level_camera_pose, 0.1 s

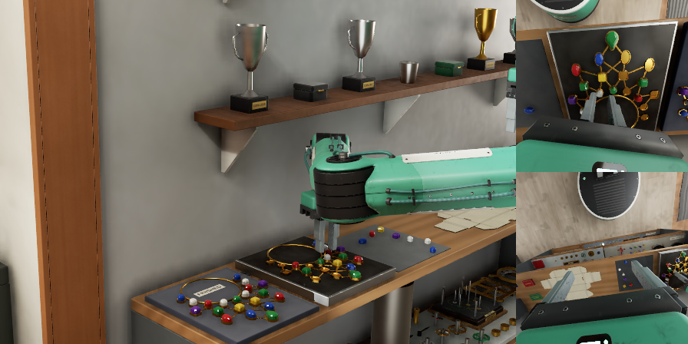R 587 359 1702, 0 100 0, -71 0 -71, 110. L 158 613 1603, 0 100 0, -86 0 -52, 22. Camera 671, 1 27 96, 100 -2 0
R647590675500600500429500429110 L540653651500600500414500448022

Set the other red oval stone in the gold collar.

L546653662500600500408500461022
